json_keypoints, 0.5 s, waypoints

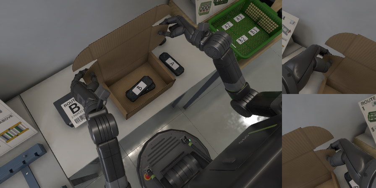R 525 -154 215, 56 66 -51, 80 -60 9, 0, tips 15 43 122, 24 54 123, 6 55 125, -10 43 56, -22 42 51. L 526 160 215, 56 -66 -50, -79 -60 -9, 0, tips 18 -45 120, 27 -55 124, 8 -57 124, -10 -43 56, -22 -42 51. Base. Camera 212 226 812, 24 -25 -94, -61 -79 5
{"right": {"points": [458.6, -232.9, 275.5, 517.3, -147.9, 213.6, 533.2, -159.9, 215.5], "thumb": [15.4, 42.9, 121.6], "index": [24.4, 53.9, 123.3], "middle": [6.4, 54.9, 125.4], "ring": [-10.0, 43.4, 55.7], "little": [-22.0, 42.2, 50.8]}, "left": {"points": [458.8, 239.3, 275.0, 517.9, 153.9, 214.1, 533.8, 165.9, 215.9], "thumb": [17.6, -44.8, 120.5], "index": [26.6, -54.8, 123.8], "middle": [7.6, -57.4, 124.5], "ring": [-10.5, -42.5, 56.1], "little": [-21.9, -41.7, 51.3]}, "base": [0.0, 0.0, 0.000]}

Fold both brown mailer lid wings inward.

{"right": {"points": [434.3, -208.5, 277.2, 509.3, -139.0, 213.6, 522.2, -154.1, 215.4], "thumb": [20.4, 74.0, 103.6], "index": [20.2, 39.1, 116.1], "middle": [4.4, 31.9, 109.4], "ring": [-10.1, 43.7, 55.6], "little": [-21.7, 42.2, 50.7]}, "left": {"points": [435.2, 213.3, 277.7, 510.4, 144.1, 214.1, 523.3, 159.3, 215.9], "thumb": [20.3, -72.1, 104.4], "index": [20.2, -39.1, 115.5], "middle": [4.7, -39.0, 113.3], "ring": [-10.7, -42.8, 55.8], "little": [-21.5, -41.7, 51.2]}, "base": [-0.2, 0.2, 0.000]}
